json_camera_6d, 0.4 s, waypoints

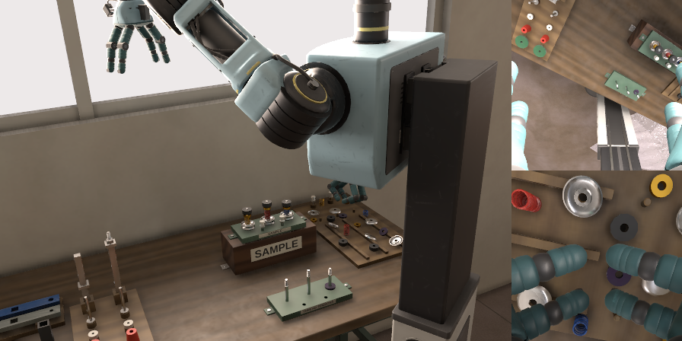R 283 111 1568, -23 96 17, -59 -28 76, 11, tips 19 -14 109, 19 14 109, -19 13 109, -19 -13 109. L -264 -246 1102, 5 93 37, 59 -33 73, 112, tips 19 66 131, 19 -66 131, -19 -66 131, -19 66 131. Base. Camera 777, -5 -93 -37
{"right": {"position": [0.283, 0.111, 1.568], "rotation": [-0.778, -0.073, -0.624, -0.586, -0.276, 0.762], "gripper": 0.011, "thumb": [0.019, -0.014, 0.109], "index": [0.019, 0.014, 0.109], "middle": [-0.019, 0.013, 0.109], "ring": [-0.019, -0.013, 0.109]}, "left": {"position": [-0.264, -0.246, 1.102], "rotation": [-0.802, -0.182, 0.569, 0.595, -0.329, 0.734], "gripper": 0.112, "thumb": [0.019, 0.066, 0.131], "index": [0.019, -0.066, 0.131], "middle": [-0.019, -0.066, 0.131], "ring": [-0.019, 0.066, 0.131]}, "base": [0.000, 0.000, 0.000]}

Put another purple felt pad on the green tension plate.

{"right": {"position": [0.273, 0.102, 1.589], "rotation": [-0.956, -0.278, -0.093, 0.020, -0.381, 0.925], "gripper": 0.021, "thumb": [0.019, -0.019, 0.109], "index": [0.019, 0.019, 0.109], "middle": [-0.019, 0.019, 0.109], "ring": [-0.019, -0.019, 0.109]}, "left": {"position": [-0.264, -0.246, 1.102], "rotation": [-0.802, -0.183, 0.569, 0.595, -0.331, 0.733], "gripper": 0.112, "thumb": [0.019, 0.066, 0.131], "index": [0.019, -0.066, 0.131], "middle": [-0.019, -0.066, 0.131], "ring": [-0.019, 0.066, 0.131]}, "base": [0.000, 0.000, 0.000]}
